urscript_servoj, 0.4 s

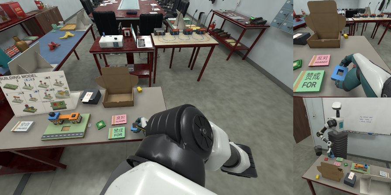R joints -50 20 122 -39 -46 130, 231 -351 64, 57 16 -80, 24 -97 -2, 44, tips 15 17 125, 24 76 126, 6 77 125, -10 43 56, -22 42 51. Torso joints 426. Base. Head -65 48. Camera 24 -73 730, 29 -60 -74, -90 -43 0
servoj([-0.8795, 0.3430, 2.1253, -0.6777, -0.8008, 2.2658])
rq_move(137)
set_thumb([0.015, 0.017, 0.125])
set_index([0.024, 0.076, 0.126])
set_middle([0.006, 0.077, 0.125])
set_ring([-0.010, 0.043, 0.056])
set_little([-0.022, 0.042, 0.051])
set_torso([0.426])
set_base([0.000, 0.000, 0.0000])
set_head([-1.1259, 0.8374])

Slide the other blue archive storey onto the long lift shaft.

servoj([-0.6101, 0.2729, 2.1632, -0.4119, -0.9282, 1.9778])
rq_move(177)
set_thumb([0.018, 0.045, 0.118])
set_index([0.023, 0.061, 0.122])
set_middle([0.006, 0.065, 0.122])
set_base([0.000, 0.000, -0.0004])
